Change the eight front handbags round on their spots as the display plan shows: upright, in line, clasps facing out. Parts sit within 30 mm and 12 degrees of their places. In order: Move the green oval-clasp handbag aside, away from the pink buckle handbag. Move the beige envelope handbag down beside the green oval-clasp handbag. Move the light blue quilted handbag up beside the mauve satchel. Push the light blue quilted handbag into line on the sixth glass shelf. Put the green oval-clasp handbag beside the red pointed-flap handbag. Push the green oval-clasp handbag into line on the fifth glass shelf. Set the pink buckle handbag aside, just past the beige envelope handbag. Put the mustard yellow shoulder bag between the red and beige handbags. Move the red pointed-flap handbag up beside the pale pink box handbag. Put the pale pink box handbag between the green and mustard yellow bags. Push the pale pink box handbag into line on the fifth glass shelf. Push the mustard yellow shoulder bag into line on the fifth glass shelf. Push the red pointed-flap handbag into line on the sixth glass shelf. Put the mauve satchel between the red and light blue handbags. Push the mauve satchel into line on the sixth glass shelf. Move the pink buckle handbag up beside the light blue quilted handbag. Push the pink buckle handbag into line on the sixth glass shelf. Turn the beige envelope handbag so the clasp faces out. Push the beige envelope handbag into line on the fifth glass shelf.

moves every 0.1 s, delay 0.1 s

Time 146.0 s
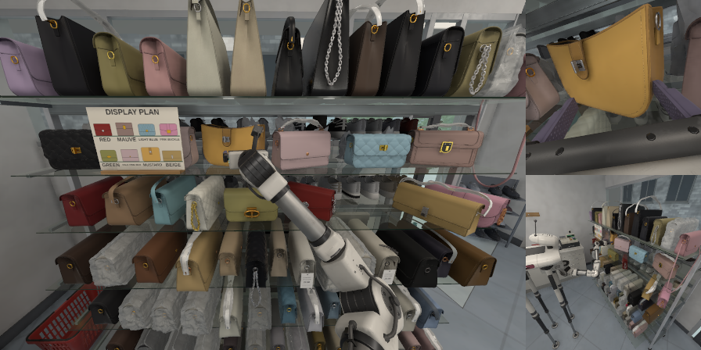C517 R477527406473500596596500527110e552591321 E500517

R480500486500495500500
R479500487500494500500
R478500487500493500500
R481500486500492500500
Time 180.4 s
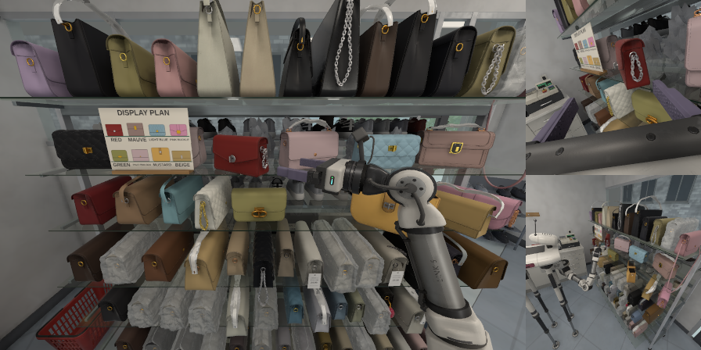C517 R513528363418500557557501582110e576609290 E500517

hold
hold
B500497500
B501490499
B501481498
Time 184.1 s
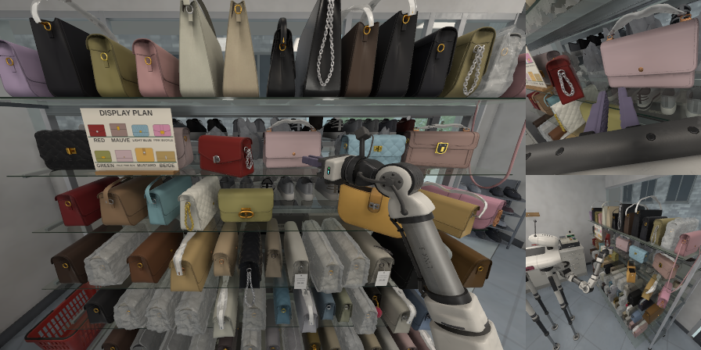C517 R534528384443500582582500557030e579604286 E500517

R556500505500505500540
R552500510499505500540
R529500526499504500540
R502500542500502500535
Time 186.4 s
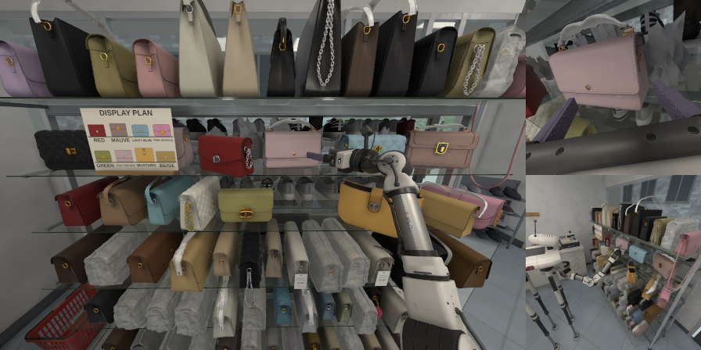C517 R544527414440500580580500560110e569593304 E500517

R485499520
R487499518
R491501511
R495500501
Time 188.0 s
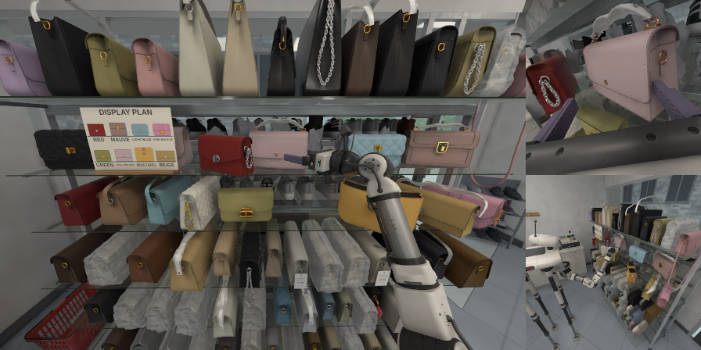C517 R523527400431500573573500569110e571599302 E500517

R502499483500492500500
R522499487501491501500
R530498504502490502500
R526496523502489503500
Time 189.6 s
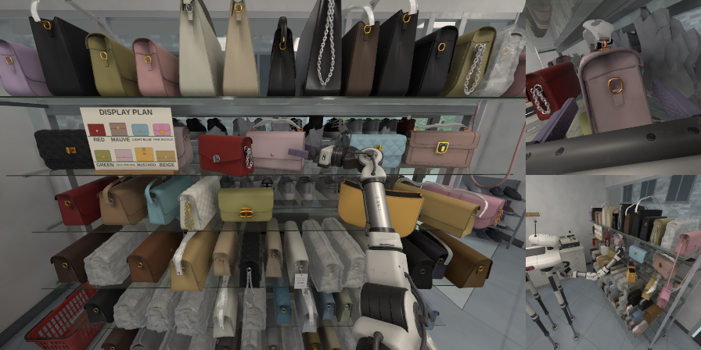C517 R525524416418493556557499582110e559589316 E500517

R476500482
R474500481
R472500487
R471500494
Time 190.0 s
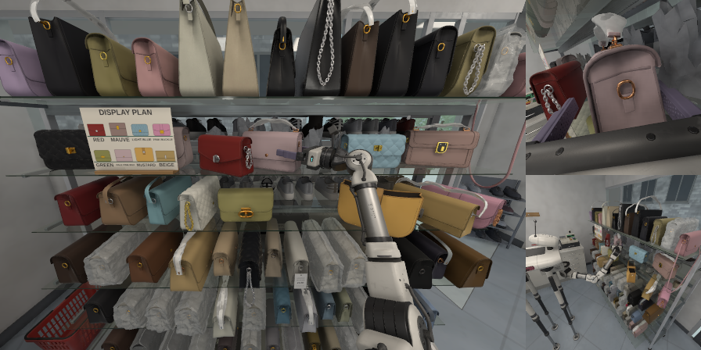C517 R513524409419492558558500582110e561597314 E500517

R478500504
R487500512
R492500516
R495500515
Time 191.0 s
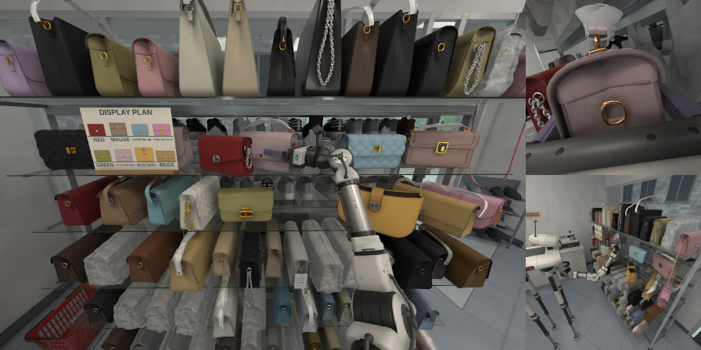C517 R506524414418493557557500582110e557594318 E500517

R500500500500500500460
R500500501500500500460
R500500501500500500460
R500500501500501500490
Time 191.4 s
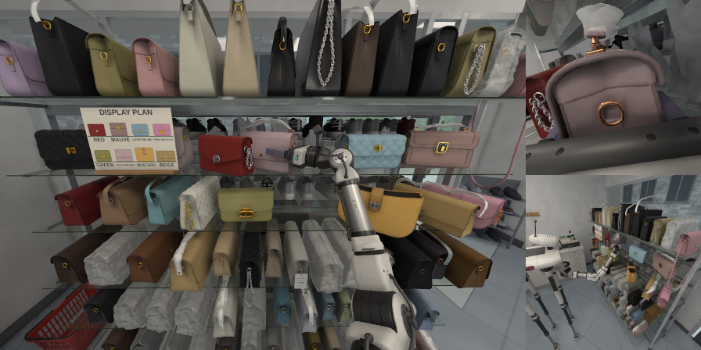C517 R505524414418493557557500582083e557594318 E500517

R500500500500501500490
R500496500500500501490
R500488500502500503500
R500480499504500505500
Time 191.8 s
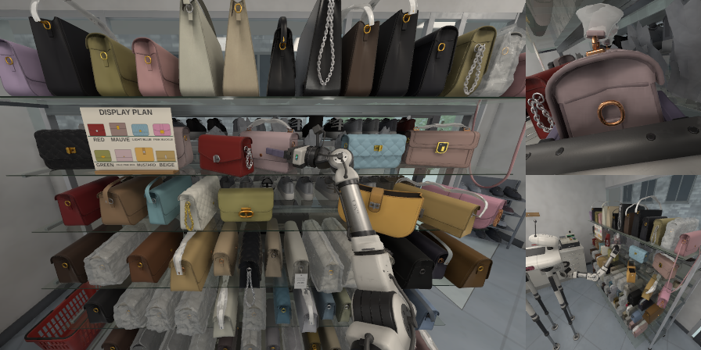C517 R505524414418493557557500582083e557594318 E500517

R500477499505500506500
R500480499504500505500
hold
R500496499501500502500
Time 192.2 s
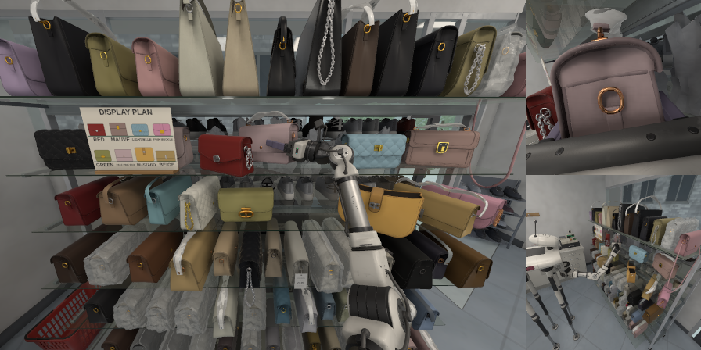C517 R505517414419485556557500582083e555592319 E500517

hold
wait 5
R500498499
hold
R500498499501500501500
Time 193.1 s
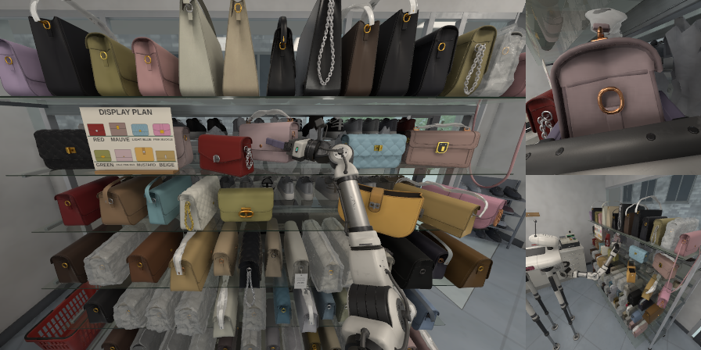C517 R505516414419483556557500582083e555592319 E500517

hold
hold
R515498488501500502500
R530498476502500502500e515511487
R540498469502500503500e518515483
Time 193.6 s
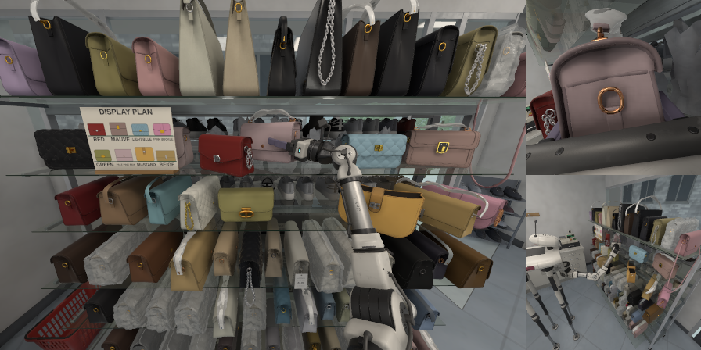C517 R509516411419482556557500582083e556593318 E500517

R537498468502500503500e517514483
R531499464502499502500e517516480
R525498457502498502500e516517480
R515498449501497501500e516518478
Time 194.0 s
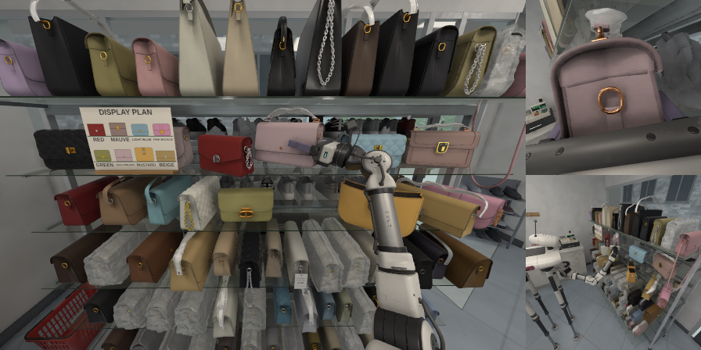C517 R525516395419479555556500583083e565601308 E500517

R506498445501496501500e516518476
R501499442501495501500e514517477
R501499442501495501500e512518477
R501499442500496501500e511515478
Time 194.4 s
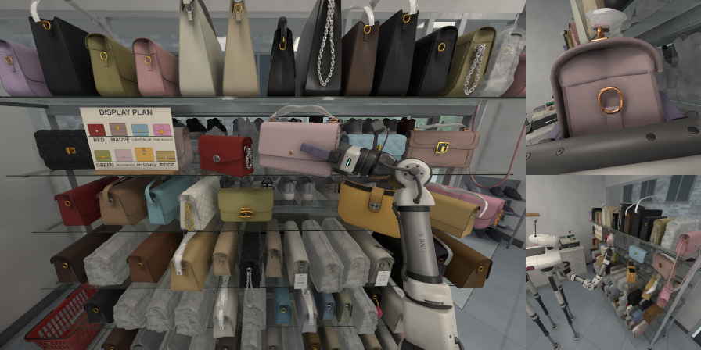C517 R527516371416479550551500586083e572608298 E500517

R501500442500496501500e510514478
R502504443501496501500e508516478
R505511447501495501500e505521478
R511526461e499531480
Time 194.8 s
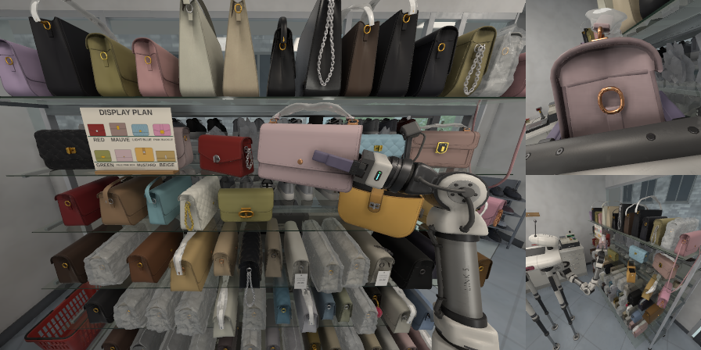C517 R528518348413479545546500589083e575616288 E500517

R516540476501498501500
R519550490501499502500
R520552497
R520553500
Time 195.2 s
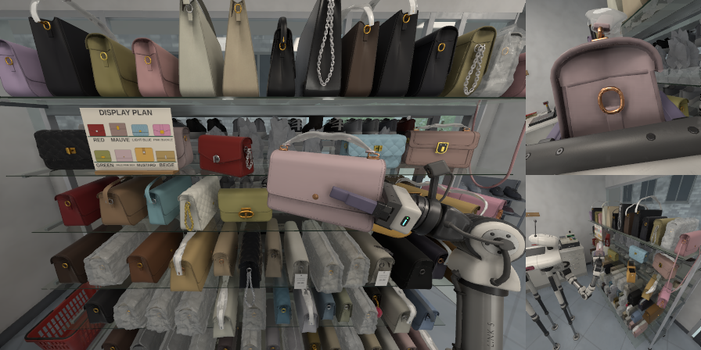C517 R536538342413478543544500590083e571633281 E500517

R519552501
R519552501501500502500
R519552501
R519552500
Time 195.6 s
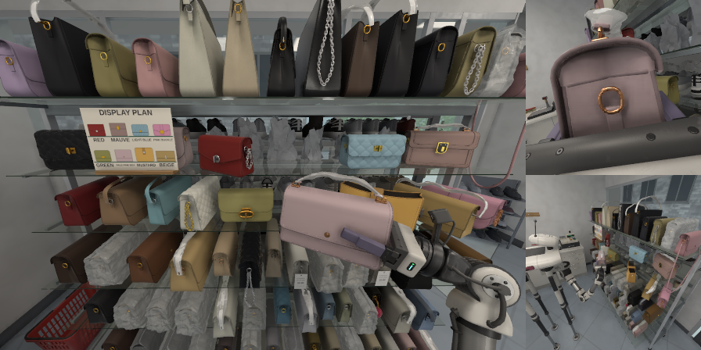C517 R544560342413476543544500590083e562648275 E500517

R518547500
R511530500501500502500
hold
R500499500500500501500
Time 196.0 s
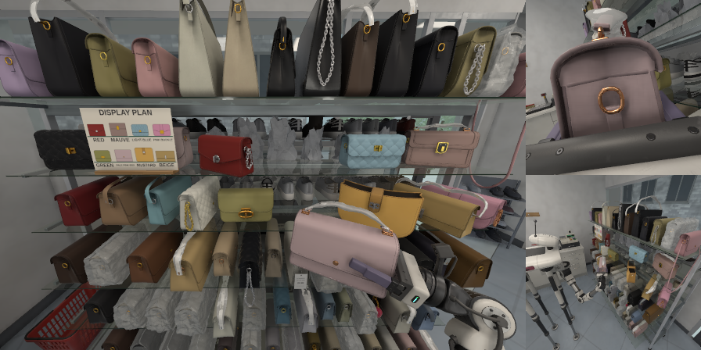C517 R549574342413475543544499590083e557654272 E500517

hold
R500499502
R499499517
R499499534500501501500
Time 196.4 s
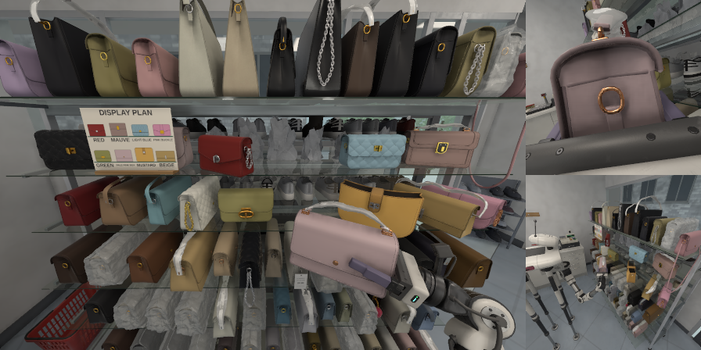C517 R549573345413476543545500590083e558654273 E500517

R499498543500502501500
R499498543500503501500
R499498542
R499499543501502500500
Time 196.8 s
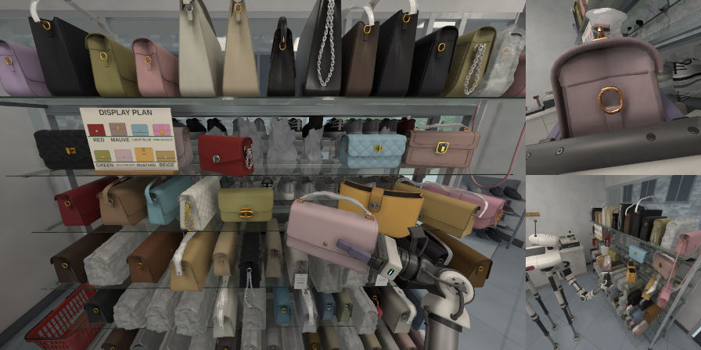C517 R549573363414476546547500588083e559649281 E500517

R499498543501502500500
R499498543500503501500
R499498543
R499498543500502501500
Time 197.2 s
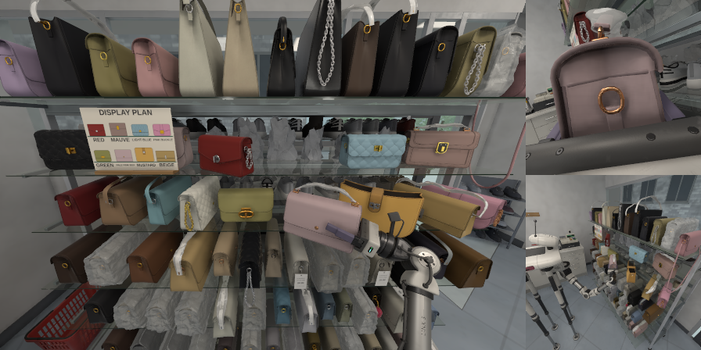C517 R548573381416476548550500587083e560642290 E500517

R498498542
R496499540500502500500
R491502533499502499500
R487505524498502496500
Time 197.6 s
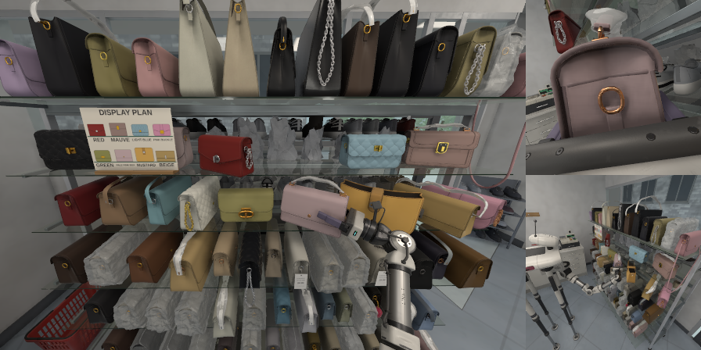C517 R546574397417478550552500586083e559635299 E500517

R490509513495501492500
R495512504493500489500
R500508499495500492500
hold
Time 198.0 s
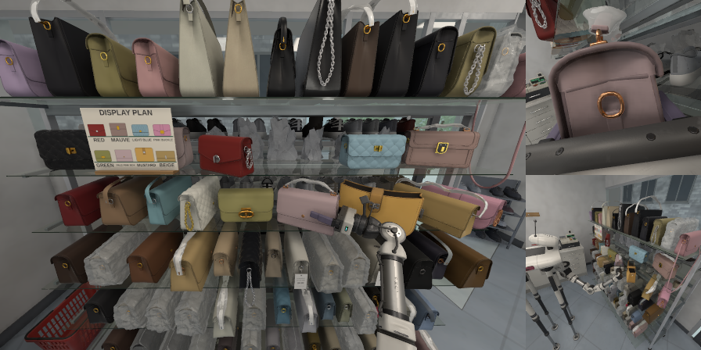C517 R543577401415491552552500585083e560631300 E500517

hold
hold
R499500500500500499527
hold
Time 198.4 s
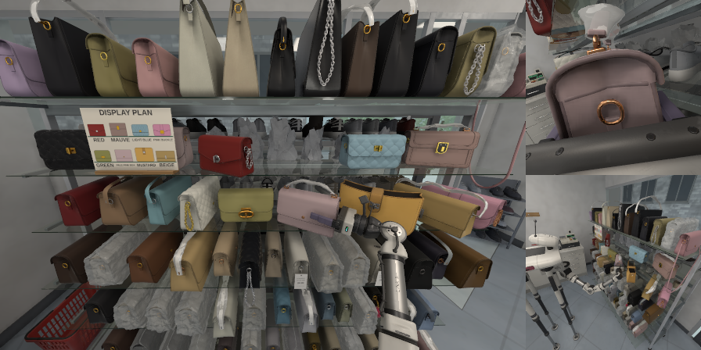C517 R544578401415493552552500585083e561631300 E500517

R500500500
hold
hold
hold
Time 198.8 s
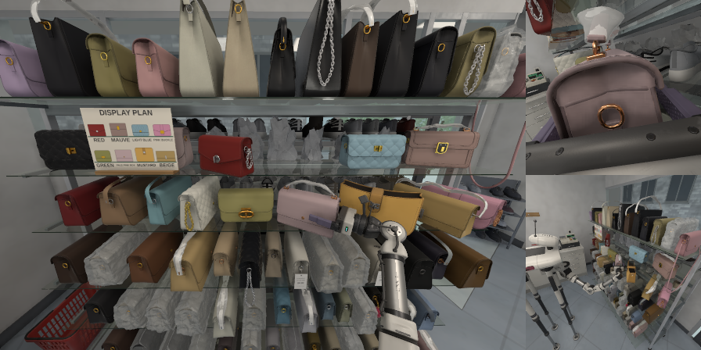C517 R544578401415493552552500585110e561630300 E500517

R502500499
R516500490
R531500481
R539500475
R537501474
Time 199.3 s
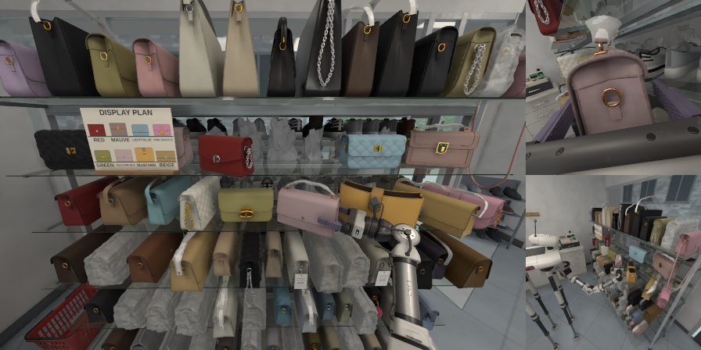C517 R552578396415493552552500585110e563630298 E500517

R527501471499502500500
R512502467499504499500
R491503463498506498500
R475504460498508498500
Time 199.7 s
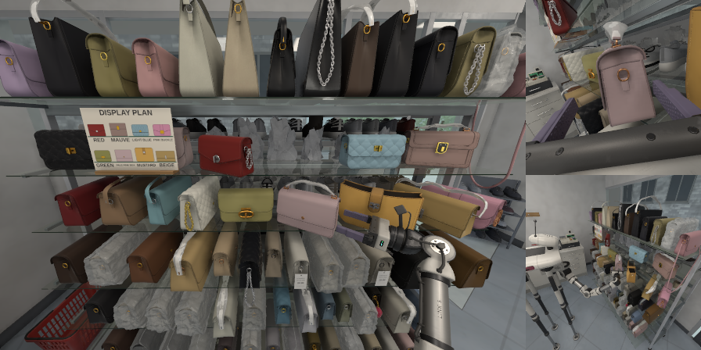C517 R561579383417494556556500583110e567632290 E500517

R467504460498509497500
R466504462498510497500
R464503478498510498500
R464502497499509499500
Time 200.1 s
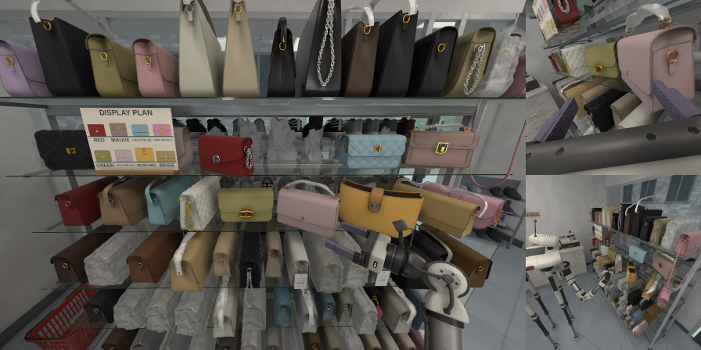C517 R548581367426500567567500574110e563648276 E500517

R471501516500508499500
R483501526500506500500
R498500528
R510500527
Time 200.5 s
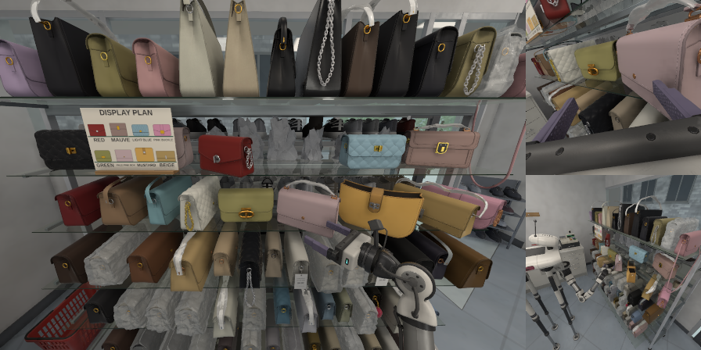C517 R538581375433500574574500567110e558652276 E500517

R515500526
R514500527
R513500528
R511500528500501500500
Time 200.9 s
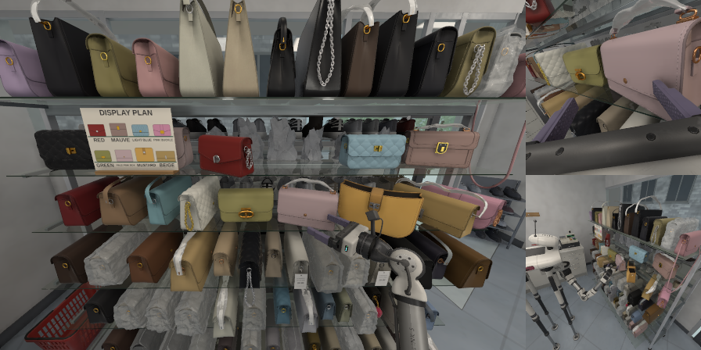C517 R544581386433500574574500567110e561646282 E500517

R509500526
R507500525
R506501524
R506501518
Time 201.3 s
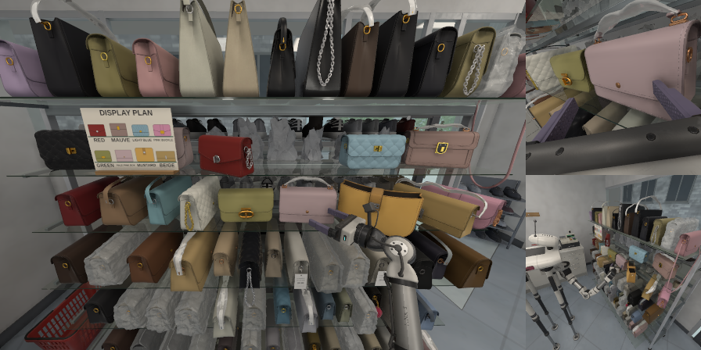C517 R547581397434500575575500566110e562641288 E500517

R515501494
R524501468
R527500452
R522499447
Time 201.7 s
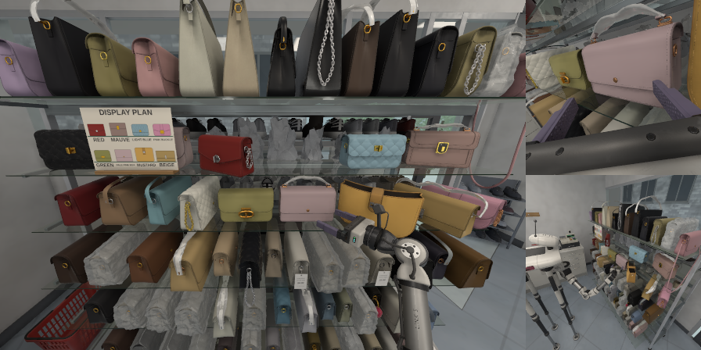C517 R554581390434500575575500566110e563641286 E500517

R520499446
R520499446
R520500446
R518500450
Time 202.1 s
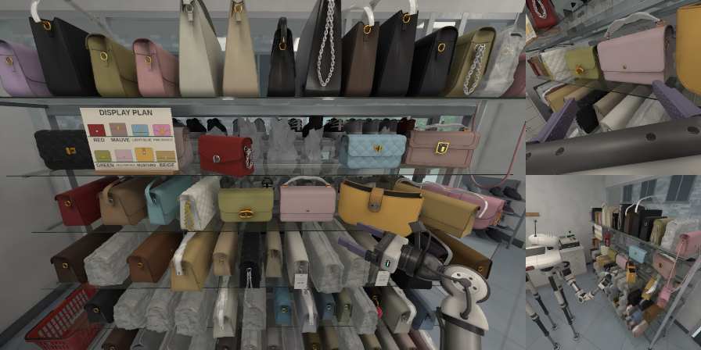C517 R563581368434500575575500566110e565646273 E500517

R511500468
R505500487
hold
hold
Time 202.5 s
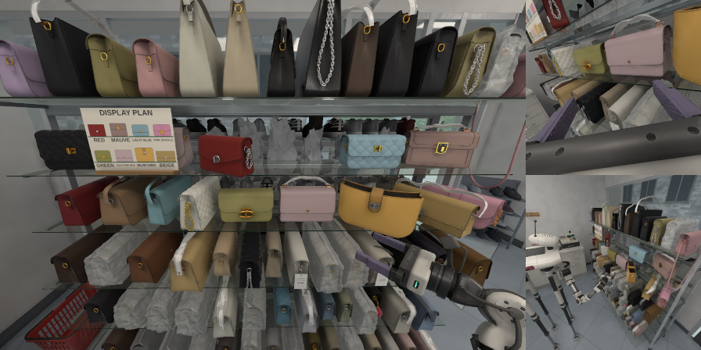C517 R567581357434500575575500566110e565648266 E500517

hold
hold
hold
R500500501
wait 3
B500498500
B500491500
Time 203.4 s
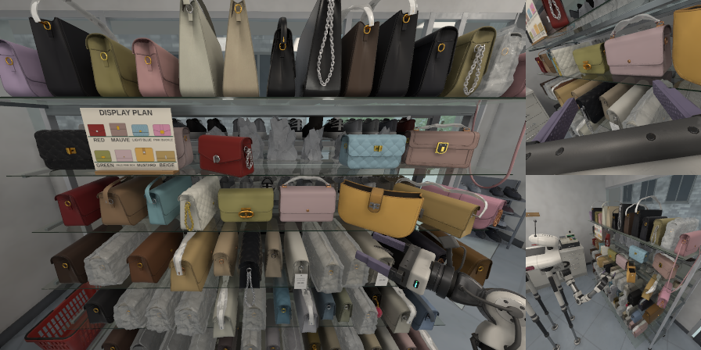C517 R567581357434500575575500566110e566648267 E500517

B500482501
B501473502
B501467502
B501464501
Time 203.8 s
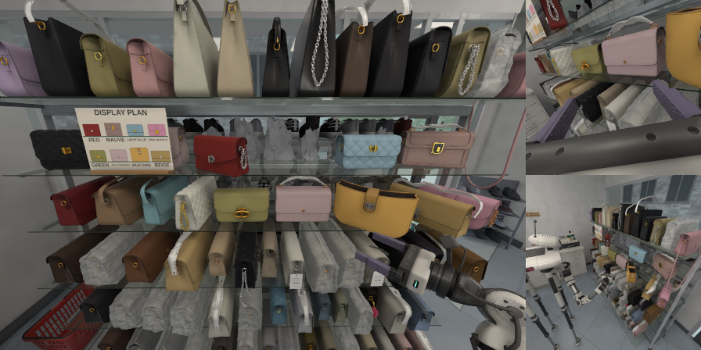C517 R567581357434500575575500566110e567648267 E500517

B500465501
B500470502
R499500500 B500478502
B501487501
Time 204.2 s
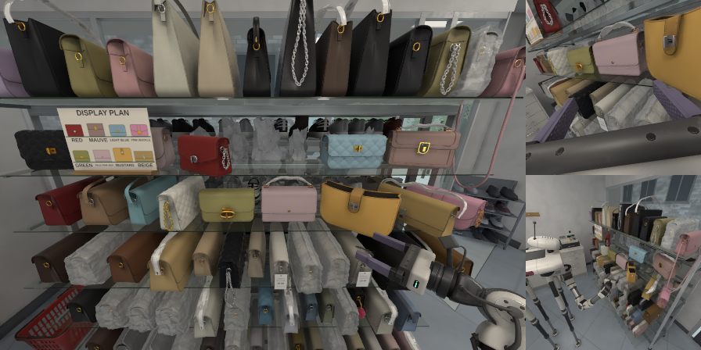C517 R567581357434500575575500566110e565648267 E500517

hold
hold
hold
hold
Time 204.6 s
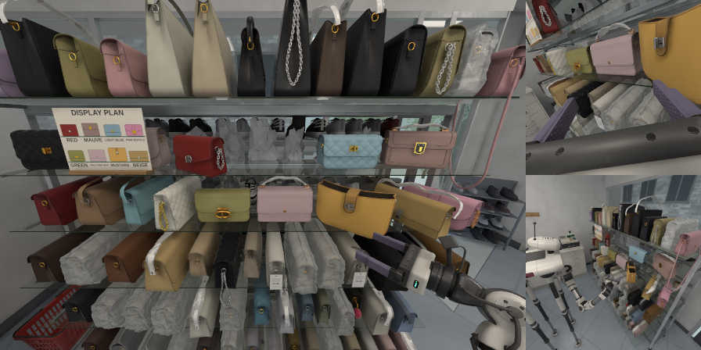C517 R567581357434500575575500566110e565648267 E500517

hold
R517501511
R532501521501501500500
R534501526
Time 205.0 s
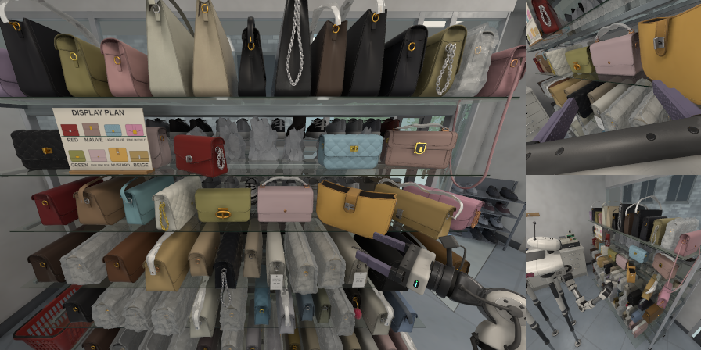C517 R572581360434500575575500566110e568645269 E500517

R526500527
R519499525
R517500523
R516500523
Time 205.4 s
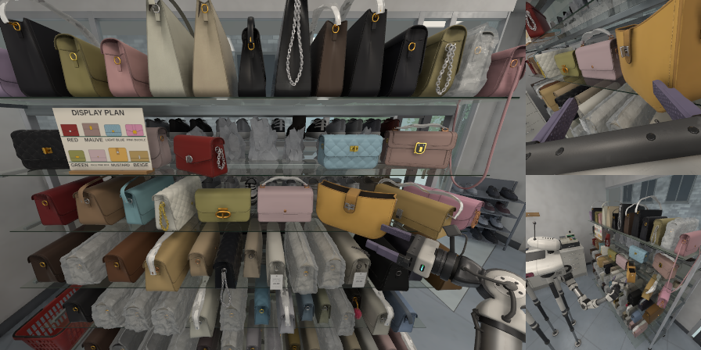C517 R582581371434500575575500566110e571637275 E500517

R515500524
R513500525
R512500525
R510501526
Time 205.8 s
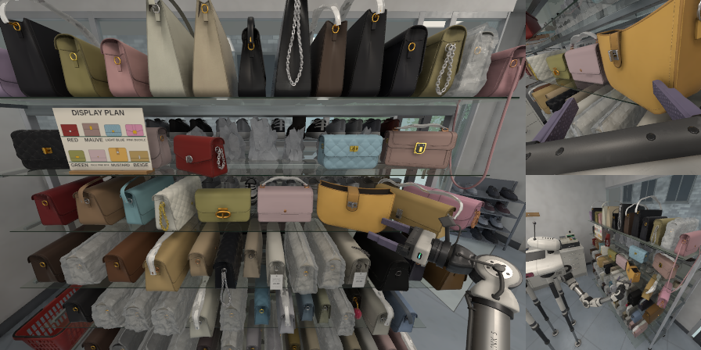C517 R588581381434499575575499566110e573629281 E500517

R509501526
R507501526
R505500526
R503500524
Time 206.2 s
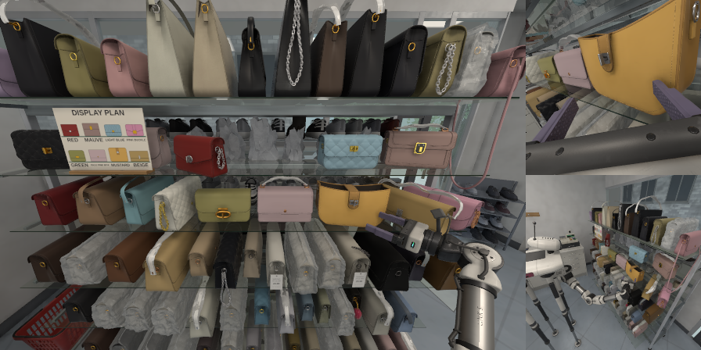C517 R591581391434499575575500566110e573621289 E500517

R504500517
R512500496
R520500475
R523500461
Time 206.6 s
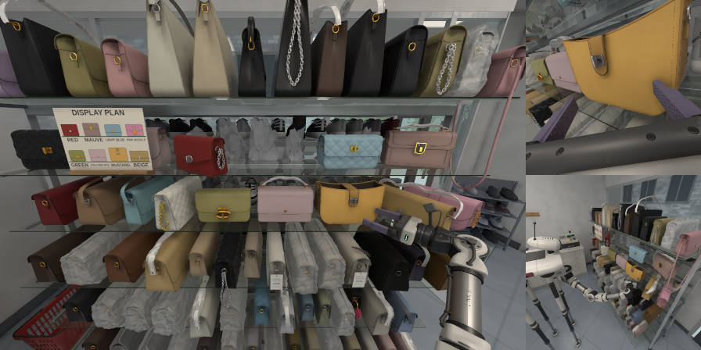C517 R595581394435500576576500565110e575617289 E500517

R519500458
R516500457
R516500457
R516500457
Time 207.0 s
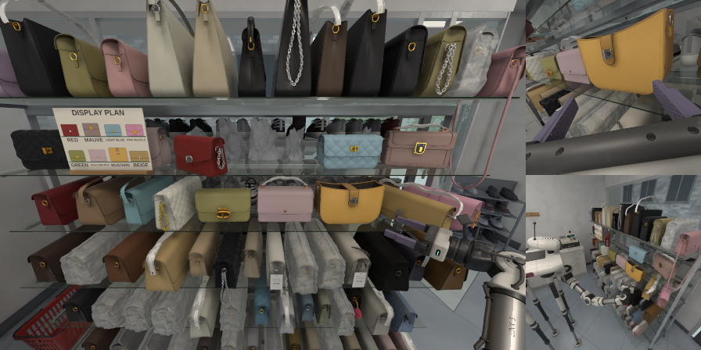C517 R603581377435499576576500565110e578621279 E500517

R514499460
R509500475
R503500491
hold
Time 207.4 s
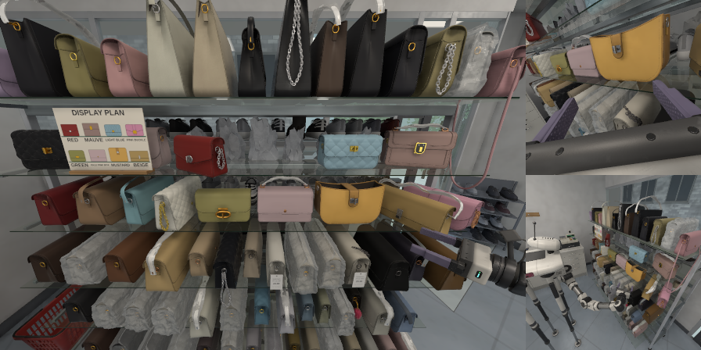C517 R608581364435499576576500565110e579622273 E500517

hold
R478493500
R456486500
R445483501
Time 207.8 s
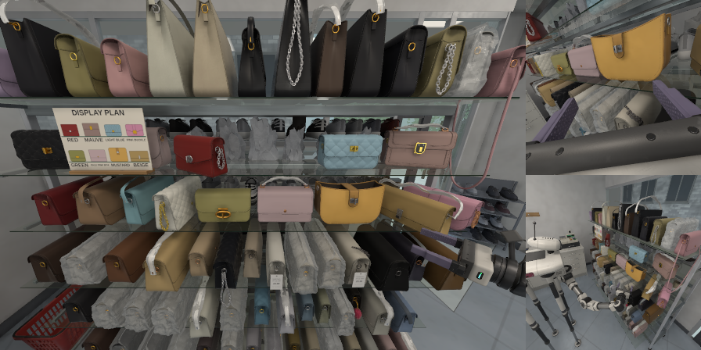C517 R602579363435500576576500565110e577628272 E500517

R446482501e487524500
R446482500
R446483500
R445483500
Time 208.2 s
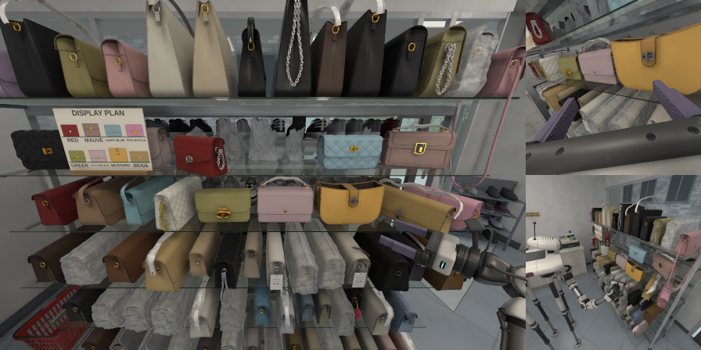C517 R582573363435500576576500565110e573635271 E500517

R445483501
R446482500
R446483500
R446482500
